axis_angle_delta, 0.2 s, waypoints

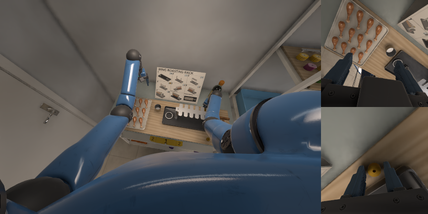R 456 -539 30, 0 0 -100, -81 -59 0, 40. L 638 -3 316, 0 0 -100, 0 -100 0, 94. Base. Head -14 60. Camera 95 -16 904, 48 -12 -87, -24 -97 0

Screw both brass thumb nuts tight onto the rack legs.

right position: 0.0 0.0 -0.2; rotation: -0.65 -0.75 -0.12 0.1; gripper: 0.0
left position: 0.0 0.0 0.0
base: 0.0 0.0 0.0
head: -0.3 -0.3
